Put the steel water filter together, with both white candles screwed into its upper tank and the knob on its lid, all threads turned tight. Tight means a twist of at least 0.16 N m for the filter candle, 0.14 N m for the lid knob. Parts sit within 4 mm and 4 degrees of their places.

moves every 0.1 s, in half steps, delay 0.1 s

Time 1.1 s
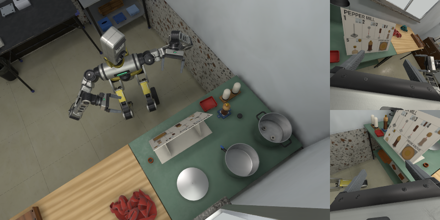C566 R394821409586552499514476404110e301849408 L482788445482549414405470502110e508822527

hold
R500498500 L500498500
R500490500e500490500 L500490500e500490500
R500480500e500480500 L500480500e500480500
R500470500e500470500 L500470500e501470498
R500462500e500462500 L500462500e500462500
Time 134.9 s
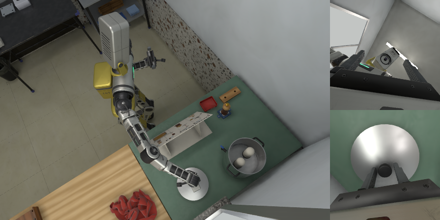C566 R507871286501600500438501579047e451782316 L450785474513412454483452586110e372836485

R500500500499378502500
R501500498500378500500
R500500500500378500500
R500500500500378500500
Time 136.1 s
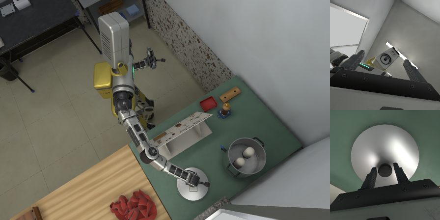C566 R507871286500600500522500402047e450783316 L450785474513412454483452586110e372836485

R500500500500380500500
R498498499500380500500
R500500500500378500500
R500500500500378500500
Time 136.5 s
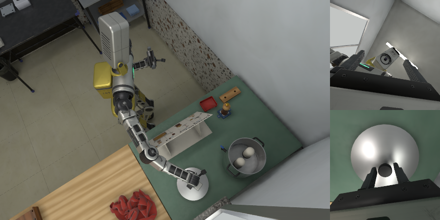C566 R507871286500600500590500456047e449784316 L450785474513412454483452586110e372836485

R500500500499378502500
R498500499499378502500
R500500500500378500500
R500500500500402500476
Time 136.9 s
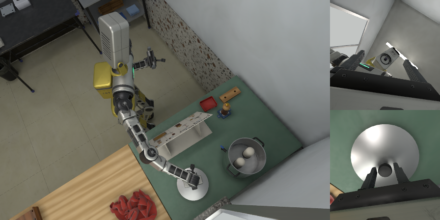C566 R507871286500600500591500543047e449785316 L450785474513412454483452586110e372836485

R500498500500448500500
R500500500
hold
R500500500500510500500
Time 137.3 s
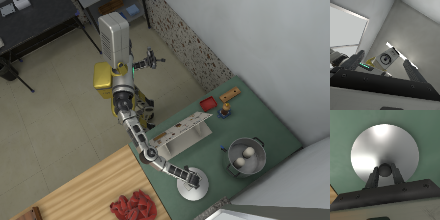C566 R507871286500600500578500562033e448785316 L450785474513412454483452586110e372836485

R500502500500528500500
R500504500500554500500
R500504500500586500500e506496502
R500504500500608500500
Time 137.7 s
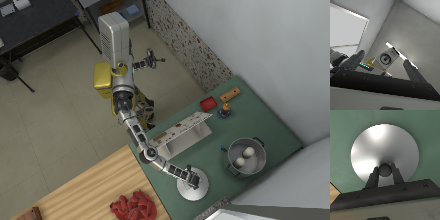C566 R507871286500600500596500528033e449785316 L450785474513412454483453586110e372836485

R500504500500618500500
R500504500500618500500
R500504500501618498500
R500504500501618498500
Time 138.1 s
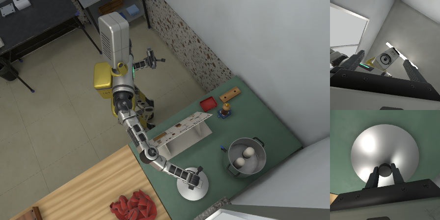C566 R507871286500600500584500445033e449784316 L450785474513412454483453586110e372836485

R500504500500618500500
R500504500500618500500
R500504500500620500500e506494502
R500504500500618500500
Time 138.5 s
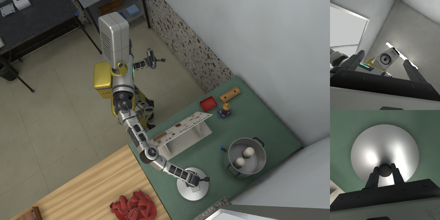C566 R507871286500600500512500401033e450784316 L450785474513412454483453586110e372837485

R500504500500618500500
R500504500500618500500
R500504500500618500500
R500504500500618500500
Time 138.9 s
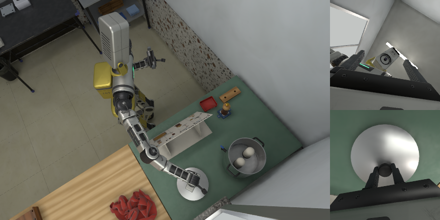C566 R507871286500600500433500426033e450783316 L450785474513412454483453586110e372837485

R500504500500618500500
R500504500500618500500
R500504500500618500500
R500504500500618500500
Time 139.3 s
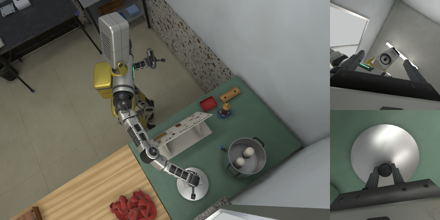C566 R507871286500600500400500503033e450783316 L450785474513412454483453586110e372837486

R500504500500620500500e508494503
R500504500500620500500
R500504500500618500500
R500504500500618500500
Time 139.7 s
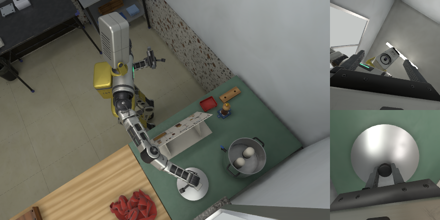C566 R507871286500600500438500579033e451782317 L450785474513412454483453586110e372836486

R500504500500618500500
R500504500500596500500
R500504500500550500500
R500504500500516500500
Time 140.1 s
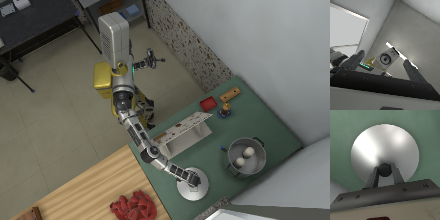C566 R507871286500600500499500600033e451782317 L450785474513412454483453586110e372836485

hold
hold
R500500500
hold
hold
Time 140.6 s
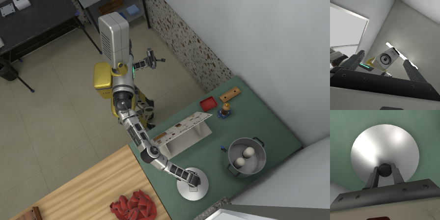C566 R507871286500600500500500600033e451782317 L450785474513412454483452586110e372836485

hold
R500500500500500500515
hold
hold
hold
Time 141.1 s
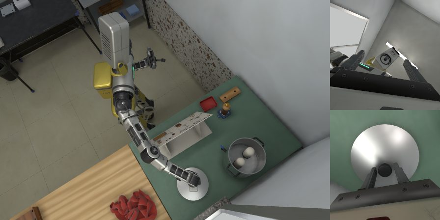C566 R507871286500600500500500600048e451782317 L450785474513412454483452586110e372836485

R500502500500484500500
R500502500500440500500
R500504500500398500500
R500502500500382500500
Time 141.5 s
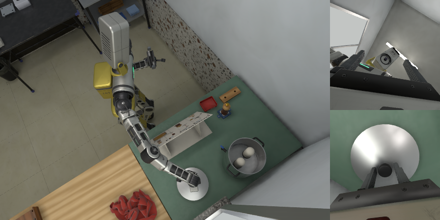C566 R507871286500600500471500596048e451782317 L450785474513412454483452586110e372836485

R500500500498378499500
R500500500498378499500
R500500500500378500500
R500500500500378500500
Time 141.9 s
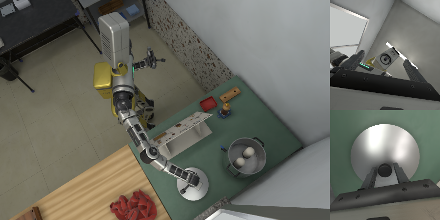C566 R506872286500600500407500537048e450783316 L450785474513412454483452586110e372836485

R502500501500378500500
R500500500499380502500
R500500500499380502500
R500500500500378500500
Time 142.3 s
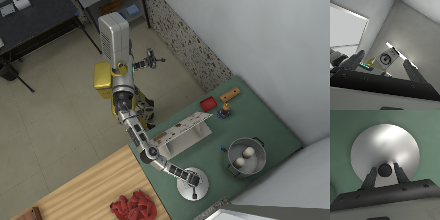C566 R507871286500600500413500451048e450784316 L450785474513412454483452586110e372836485

R500500500500378500500
R500500500500378500500e500496500
R500498500500378500500
R503498499500378500500
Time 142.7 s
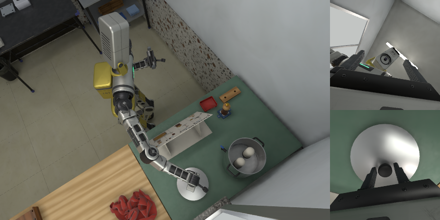C566 R507871286500600500484500401048e450784316 L450785474513412454483452586110e372837485

R500500500500378500500
R500500500500378500500
R498500499500380500500
R500500500500380500500
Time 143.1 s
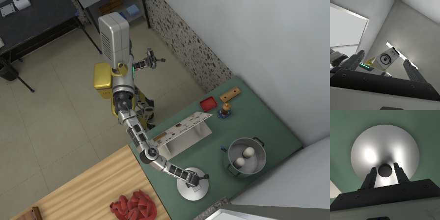C566 R507871286500600500567500426048e449784316 L450785474513412454483452586110e372837485

R500500500500378500500
R500500500499378502500
R498500499499394502476
R500500500500438500500
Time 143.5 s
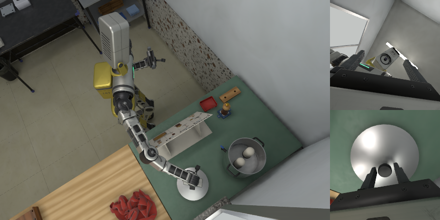C566 R507871286500600499600500505048e449785316 L450785474513412454483452586110e372837485

hold
hold
R500500500500506500500
R500506500500522500500
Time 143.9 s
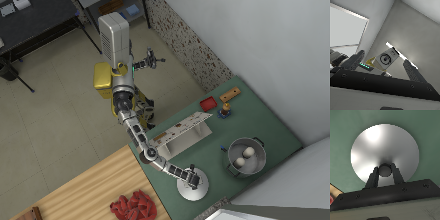C566 R507871286500600500598500522034e449785316 L450785474513412454483452586110e372837485

R500510500500546500500
R500512500501578498500e508500503
R500512500501602498500
R500512500501612498500
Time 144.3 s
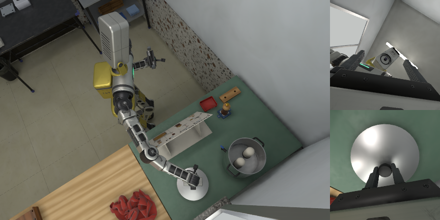C566 R507871286500600500598500479034e450785317 L450785475513412454483453586110e372836485

R500512500501614498500
R500512500500612500500
R500512500500612500500
R500512500500614500500
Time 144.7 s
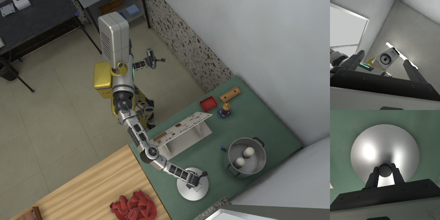C566 R507871286500600500552500414034e450785317 L450785475513412454483453586110e372836485

R500512500500614500500
R500512500500612500500
R500512500500612500500
R500512500500614500500
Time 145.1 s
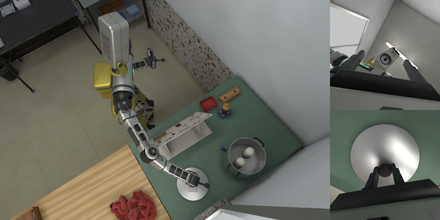C566 R507871286500600500472500404034e450785317 L450785475513412454483453586110e372836485

R500512500500614500500e508496503
R500512500500614500500
R500512500500612500500
R500512500500612500500
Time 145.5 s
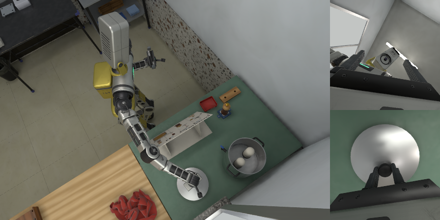C566 R507871286500600500410500456034e451783317 L450785475513412454483453586110e372837485

R500512500500614500500
R500512500500614500500
R500512500500612500500
R500512500500614500500
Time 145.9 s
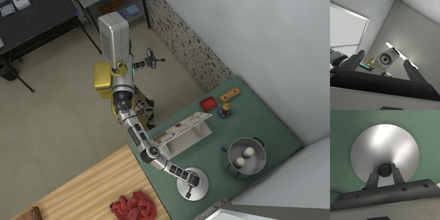C566 R507871286500600500407500536034e451783317 L450785475513412454483453586110e372837485

R500512500500610500500
R500512500500594500500
R499510502500572500500
R497510501500552500500
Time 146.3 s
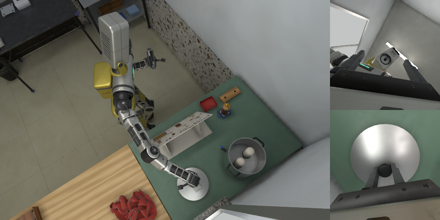C566 R507872286501600499452501588034e451783317 L450785475513412454483453586110e372837485

R497510501502534501500
R497508501502518501500
hold
hold
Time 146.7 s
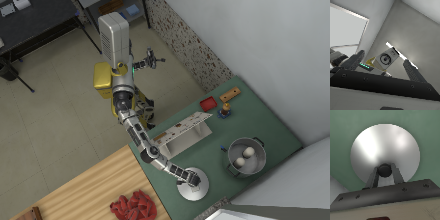C566 R507872286501600500471501596034e451783317 L450785474513412454483453586110e372837485

hold
R501502498500500500500
hold
hold
R500502500
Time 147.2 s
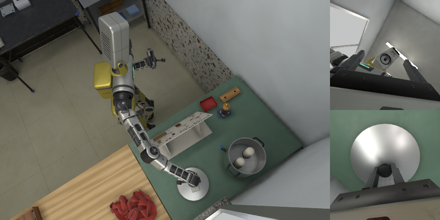C566 R507872285501600500471501596034e451783317 L450785474513412454483452586110e372837486

R500500500
hold
hold
hold
R500500500500500500524
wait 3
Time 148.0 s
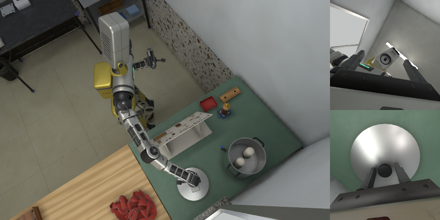C566 R507872285501600500471501596058e451783317 L450785474513412454483452586110e372837485

hold
hold
R499500502500500500488
R497500501502502501466
hold
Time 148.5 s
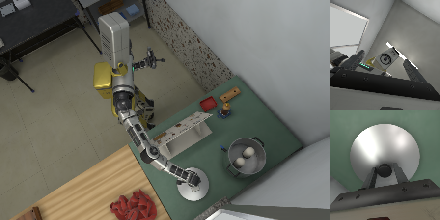C566 R507872286501600500472500596034e451783317 L450785474513412454483452586110e372837485

hold
hold
R499502502
R499508502500506500500
R500514500500512500500
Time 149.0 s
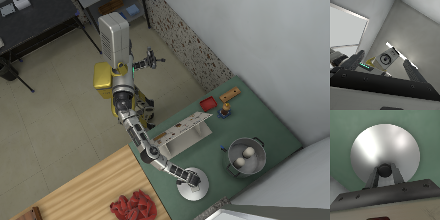C566 R507872286501600500473501596034e451783317 L450785474513412454483453586110e372836485

R500514500502524501500
R500514500502536501500
R497514501501538503500
R494514501501538503500
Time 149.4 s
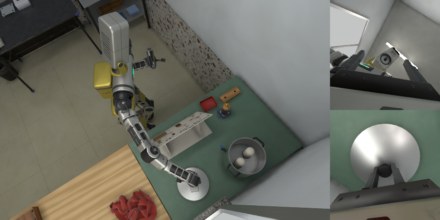C566 R507872286501600500492500600034e452783317 L450785475513412454483453586110e372836485

R497514501499532502500
R497514501500524500500
R497514501502514501500
R497514501502508501500
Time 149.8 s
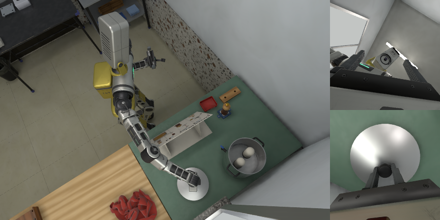C566 R507872286501600500508500600033e451783317 L450785475513412454483453586110e372837485

hold
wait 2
R501502498500500500500
hold
hold
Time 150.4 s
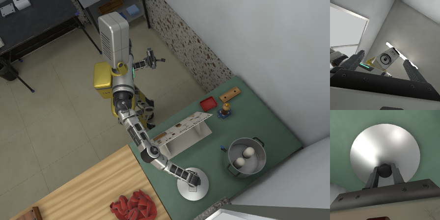C566 R507872285501600500508500600033e451783317 L450785474513412454483452586110e372837485

hold
R500502500500500500524
hold
hold
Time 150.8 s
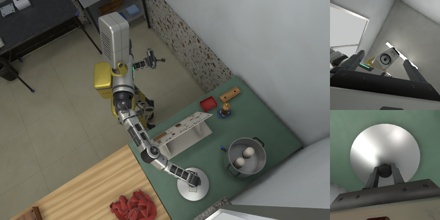C566 R507872285501600500508500600052e451783317 L450785474513412454483452586110e372837485

hold
hold
hold
R499506502502474501500
R499508502501442503500
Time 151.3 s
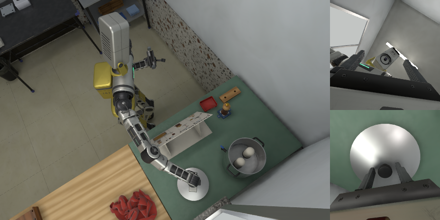C566 R507873285501600500501500600057e452783317 L450785474513412454483452586110e372837485

R499506502499416502500
R500500500500400500500
R501498498500392500500
R501498498500390500500
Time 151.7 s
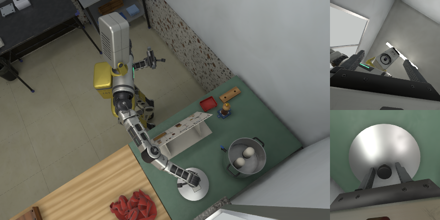C566 R507873285500600500437500578057e452784317 L450785474513412454483452586110e372837486

R503498499500390500500
R501498498500390500500
R500498500500390500500
R500498500500390500500
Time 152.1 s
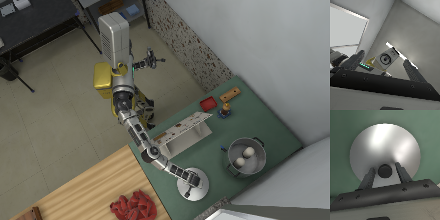C566 R507873285500600500400500507057e451785317 L450785474513412454483452586110e372837486

R500498500500392500500
R500498500498392499500
R500496500497390498500
R501496498493392493500
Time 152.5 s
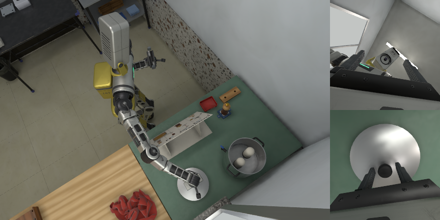C566 R507872285501600499426500433057e450785316 L450785474513412454483452586110e372837485

R501498498489394481500
R503498499486400470500
R504498501491412463500
R503496502497422460500
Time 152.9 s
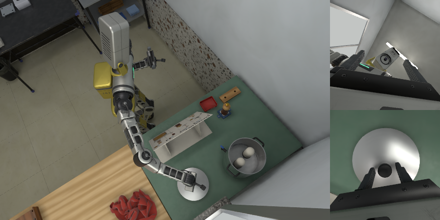C566 R508871285522598498489501401057e438781311 L450785474513412454483452586110e372837485

R503498502501432462500
R502498501504440464500
R502498501509446468500
R502496501514452464500
